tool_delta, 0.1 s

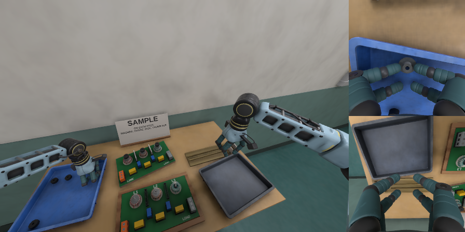R 231 412 324, 0 100 0, -96 0 -28, 24, tips 19 -20 131, 19 20 131, -19 20 131, -19 -21 131. L -406 594 303, 0 100 0, 41 0 -91, 19, tips 19 18 107, 19 -17 107, -19 -14 106, -19 14 106. Base. Camera 588, 0 58 81, 100 0 0

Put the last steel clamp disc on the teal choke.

R500500500t500500500i500500500m500499500r500500500 L500500500500500500485t500496499i500506498m500503500r500498500 B500500500
